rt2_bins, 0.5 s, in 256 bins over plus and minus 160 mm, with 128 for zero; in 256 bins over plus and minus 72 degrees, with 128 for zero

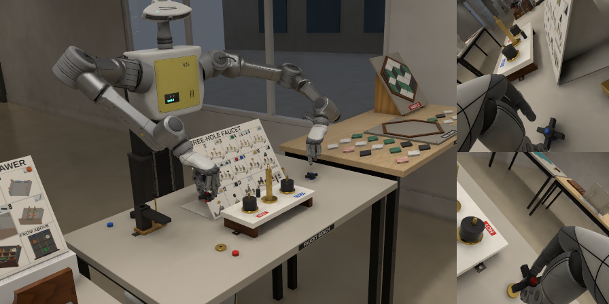R 650 -302 165, 0 0 -100, 93 38 0, 6, tips 16 34 134, 17 65 135, 7 49 68, -11 46 60. L 543 358 82, 0 0 -100, -37 93 0, 22, tips 14 -24 134, 16 -78 136, 7 -47 80, -11 -44 71. Base. Camera 1692 -1122 717, -72 63 -30, 67 74 -6

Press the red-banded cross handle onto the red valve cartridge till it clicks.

0 137 221 129 128 128 160 255 128 128 128 128 128 128 128 128 128 128 128 128 128 128 128 128 128 128 202 128 128 128 128 128 128 128 128 128 128 128 128 128 128 128
